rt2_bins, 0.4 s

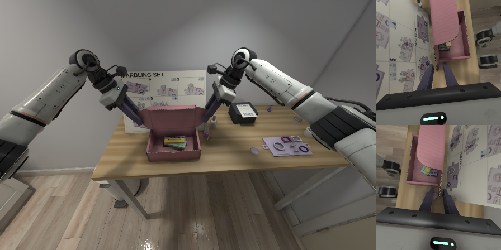R 599 -111 130, 4 41 -91, 100 -5 2, 29. L 600 168 131, 5 -41 -91, -100 -5 -3, 30. Base. Head -4 42. Camera 153 -6 489, 74 -5 -67, -7 -100 0

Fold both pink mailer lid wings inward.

0 128 128 128 128 128 128 255 128 129 128 128 128 128 254 128 128 128 128 128
